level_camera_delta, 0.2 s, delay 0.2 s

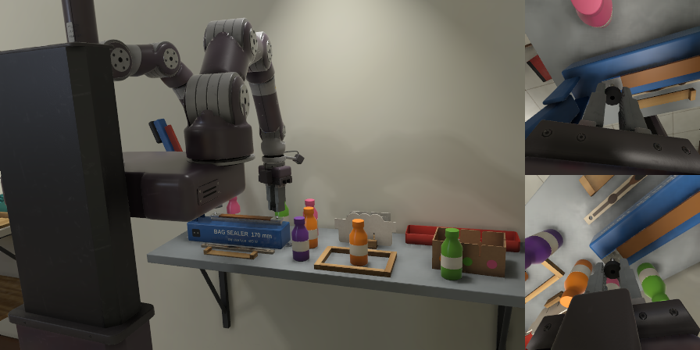R 20 352 1276, 0 100 -1, -65 0 76, 23. L -172 353 1357, -1 100 -1, 65 0 -76, 23. Base. Camera 472, -1 20 98, 100 6 0

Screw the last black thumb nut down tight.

R500519499501499499494 L500519500500500500494
